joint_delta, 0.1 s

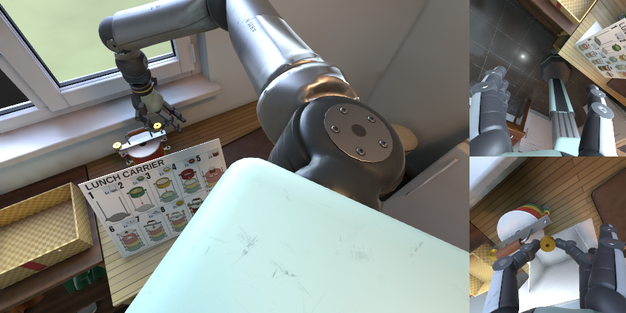R joints 101 47 -120 77 -70 12 -91, 591 -397 1035, 0 0 -100, -85 -52 0, 21, tips 0 -20 145, 23 87 141, 0 18 146, -23 78 145. L joints 148 32 -124 115 -72 44 -105, 452 177 1317, 0 0 -100, 0 -100 0, 126, tips 0 76 145, 23 -74 147, 0 -74 147, -23 -74 147. Torso joints 881. Base. Head -60 54. Camera 92 -64 1598, 29 -51 -81, -87 -50 0

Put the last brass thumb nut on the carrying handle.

R491494496475507506484485t500511496i500500500m500485495r500500500 L500499500499500500500500 B500500500
